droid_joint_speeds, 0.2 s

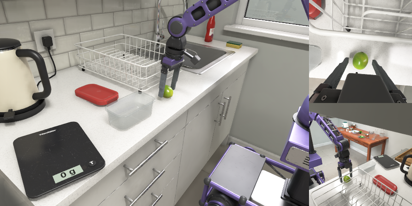R joints -33 30 -17 99 9 46 12, 519 172 30, 11 0 -99, 1 -100 0, 74. Torso joints 91. Camera 121 823 405, 50 -71 -50, -80 -59 5

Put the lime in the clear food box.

[0.00, 0.00, 0.00, 0.00, 0.00, 0.00, 0.00, 0.50, 0.000]
